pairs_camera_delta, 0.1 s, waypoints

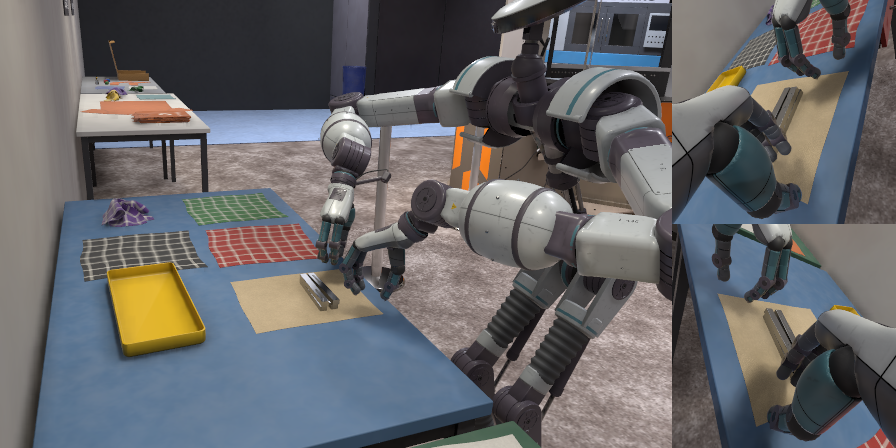R -1 72 1410, -8 96 27, -35 23 -91, 36, tips 21 31 153, 30 86 154, 6 88 154. L 78 136 1231, -11 94 34, 89 24 -38, 40, tips 21 -28 153, 30 -88 155, 5 -89 154. Base. Camera 1433, 4 -94 -33

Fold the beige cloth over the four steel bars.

R: position x=+3 y=+4 z=-1 rotation rx=+0.5 ry=-8.2 rz=-1.4 grip=+2 thumb thumb_x=+0 thumb_y=-2 thumb_z=+0 index index_x=+0 index_y=+0 index_z=+0 middle middle_x=+0 middle_y=+0 middle_z=+0 | L: position x=+0 y=+2 z=+4 rotation rx=-1.1 ry=+7.7 rz=+3.6 grip=-3 thumb thumb_x=+0 thumb_y=-3 thumb_z=-1 index index_x=+0 index_y=+3 index_z=+0 middle middle_x=+0 middle_y=+2 middle_z=+0 | base forward=+0 left=+0 turn_left=+0.0
